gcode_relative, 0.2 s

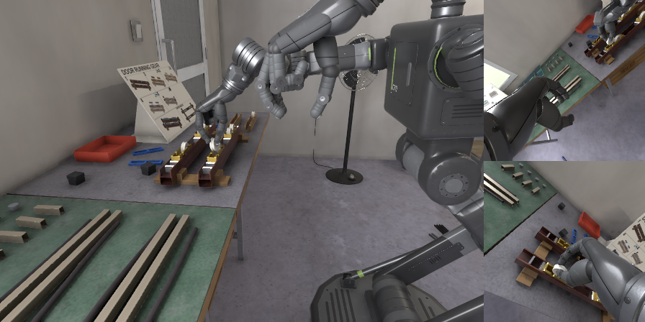R 557 95 959, 0 0 -100, 100 -2 0, 7, tips 16 36 124, 23 58 125, 6 58 125, -10 43 56, -22 42 51. L 350 400 1105, 0 -1 -100, -98 18 0, 33, tips 15 -23 124, 24 -71 125, 6 -71 125, -10 -40 66, -22 -39 60. Base. Camera 364 809 1196, 15 -91 -38, -99 -15 -3

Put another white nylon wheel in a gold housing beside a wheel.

T1 G91 G1 X0.0 Y0.0 Z0.0 A0.0 B0.0 C0.0 S0.0
T2 G91 G1 X0.0 Y0.0 Z0.0 A0.0 B0.0 C0.0 S33.7
